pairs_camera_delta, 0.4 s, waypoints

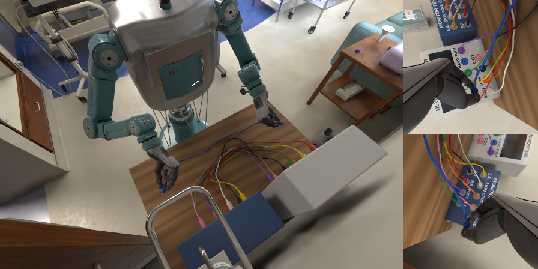R -128 177 638, -17 98 9, 97 18 -13, 2, tips 15 35 124, 17 59 125, 6 45 63. L 303 -50 755, 81 47 37, 27 -84 47, 2, tips 15 -36 124, 16 -60 125, 6 -45 63. Base. Camera 1582, -3 -50 -86

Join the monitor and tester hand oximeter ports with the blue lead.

R: position x=+27 y=+35 z=-30 rotation rx=-0.2 ry=-9.1 rz=-15.9 grip=-2 thumb thumb_x=+2 thumb_y=+15 thumb_z=-6 index index_x=+2 index_y=-15 index_z=-6 middle middle_x=+0 middle_y=+0 middle_z=+1 | L: position x=-18 y=+58 z=-41 rotation rx=+0.4 ry=+9.2 rz=+15.8 grip=-2 thumb thumb_x=+2 thumb_y=-16 thumb_z=-6 index index_x=+2 index_y=+16 index_z=-6 middle middle_x=+0 middle_y=+0 middle_z=+0
